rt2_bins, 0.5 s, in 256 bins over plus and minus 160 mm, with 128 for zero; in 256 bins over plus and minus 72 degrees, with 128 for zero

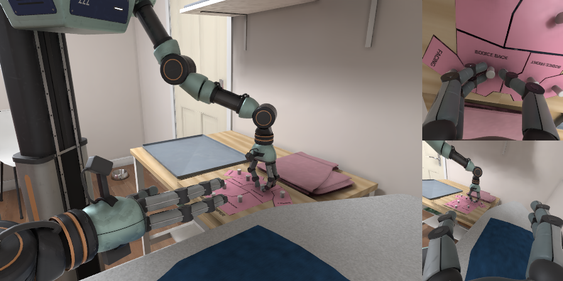R 427 -310 254, 42 90 -7, 87 -39 29, 126, tips 0 -75 146, 12 74 147, -12 74 147. L 518 192 36, 0 -1 -100, -82 57 -1, 19, tips 0 19 146, 12 -17 146, -12 -17 147. Base. Camera 575 -668 457, -25 92 -30, 97 25 -1

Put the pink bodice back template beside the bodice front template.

0 128 128 128 128 128 128 0 128 128 128 128 128 128 128 128 128 123 129 169 127 123 127 148 128 142 128 128 115 128 128 115 128 128 128 128
